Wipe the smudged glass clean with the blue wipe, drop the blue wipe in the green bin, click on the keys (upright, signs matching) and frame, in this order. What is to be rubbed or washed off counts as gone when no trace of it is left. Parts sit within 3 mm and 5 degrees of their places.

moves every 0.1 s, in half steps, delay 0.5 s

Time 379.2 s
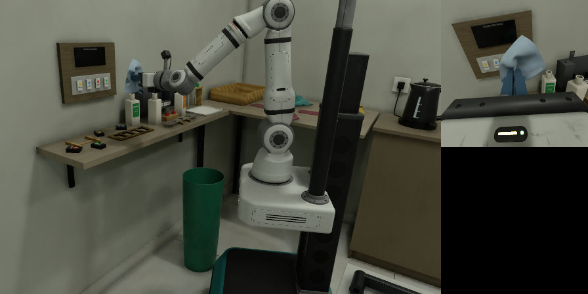C520 R426550567419506558558509581003e544489538

R593568586476552499500
R586576587482548494500
R582578588488544492500
R573584587494540487500
R565588587499534483500
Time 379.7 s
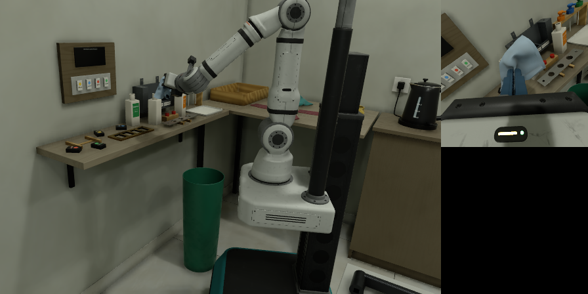C520 R453561586448526581583536542003e557489538

R556590586502524480500
R551594585502514477500
R542598585503506476500
R533602582502498477500
R524606579499488483500
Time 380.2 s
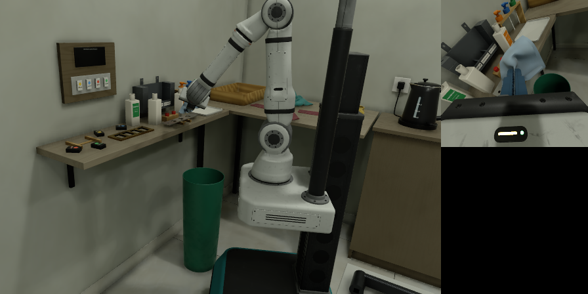C520 R475582609485539591595532502003e546489540

R519608575496482485500
R512614571491486486500
R508616559490494488500
R504600533489498491500
R503576510491500492500
